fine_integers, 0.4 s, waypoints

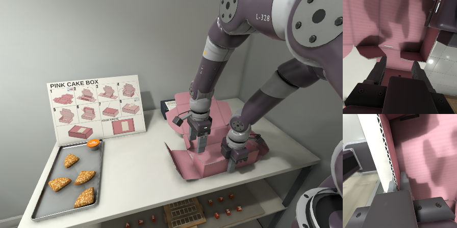R 417 84 882, 1 -1 -100, 100 4 1, 7. L 489 201 973, 0 0 -100, -100 -4 0, 63. Base. Camera 33 424 1418, 82 -22 -53, -26 -96 -1
41715,8369,88244,21645,22639,-16,746,48941,20107,97302,22659,-21713,-9,6266,0,0,0

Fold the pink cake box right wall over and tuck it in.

43178,3496,87943,22146,22364,-146,0,52604,13348,98957,22152,-22325,-6,9066,10,-7,-2
